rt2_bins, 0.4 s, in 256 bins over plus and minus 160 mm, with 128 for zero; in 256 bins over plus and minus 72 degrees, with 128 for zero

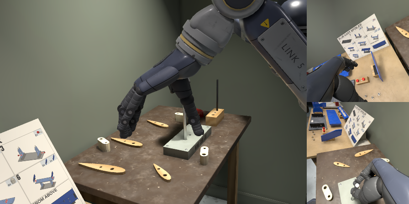R 386 -77 212, -31 34 -89, 83 55 -9, 1, tips 14 30 125, 17 50 125, 7 43 68, -9 40 61, -20 38 55. L 339 486 323, 0 0 -100, -100 0 0, 96, tips 15 12 123, 21 -106 124, 4 -106 125, -13 -107 122, -28 -104 102. Base. Camera 242 918 509, 24 -92 -30, -97 -23 -6

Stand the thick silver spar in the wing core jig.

0 128 128 121 128 128 128 255 128 128 128 128 128 128 128 128 128 128 128 128 128 128 128 128 128 128 128 128 128 0 128 128 128 128 128 128 128 128 128 128 128 128 128 128 128 128 128 128
